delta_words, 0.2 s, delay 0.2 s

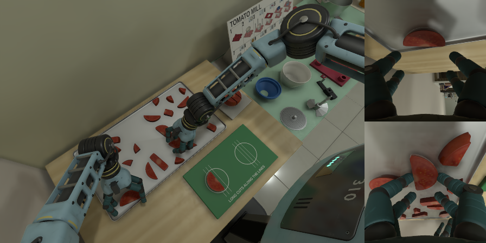R -13 676 224, -35 91 -21, 54 1 -84, 34, tips 19 -25 131, 19 25 131, -19 24 131, -19 -24 131. L -160 645 19, 25 80 -55, 91 0 41, 76, tips 19 46 131, 19 -46 131, -19 -46 131, -19 46 131. Base. Camera 1554, 2 90 43, 100 -2 0

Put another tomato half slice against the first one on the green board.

R up 4 close 16t500503500i500495499m500496499r500504499 L right 0 open 1t500500500i500500500m500500500r500500500 B500500500
